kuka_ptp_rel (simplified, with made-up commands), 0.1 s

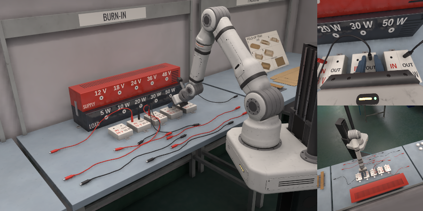R joints 64 40 124 -10 -35 3, 339 -524 50, 42 -65 -64, -84 -55 0, 23. Torso joints 484. Base. Camera 547 1020 708, -8 -92 -39, -99 10 -4

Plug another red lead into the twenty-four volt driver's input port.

PTP_REL {A1 -0.03, A2 -2.06, A3 2.10, A4 0.11, A5 0.00, A6 0.27}
